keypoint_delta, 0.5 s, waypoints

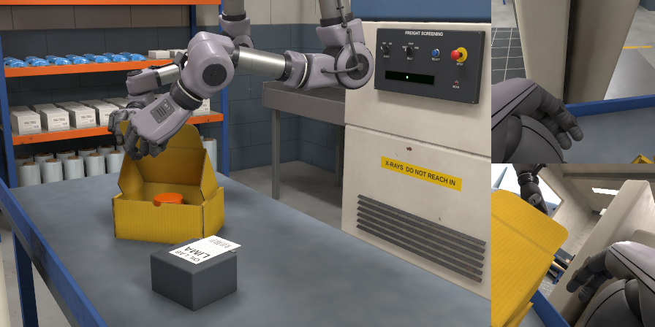R -302 330 1434, -4 74 -67, -12 -67 -73, 63, tips 15 8 124, 24 86 126, 5 86 126, -11 40 66, -27 38 59. L -198 260 1117, -22 78 58, 80 -19 56, 31, tips 15 -24 124, 22 -69 125, 5 -70 126, -11 -40 66, -27 -38 59. Base. Camera 505, 0 26 97, 100 1 0

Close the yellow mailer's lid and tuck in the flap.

R598565512497460433535418470t500499500i500501500m500501500r500500500l500500500 L519512525488403561506444568t500500500i500500500m500500500r500500500l500500500 B500500500
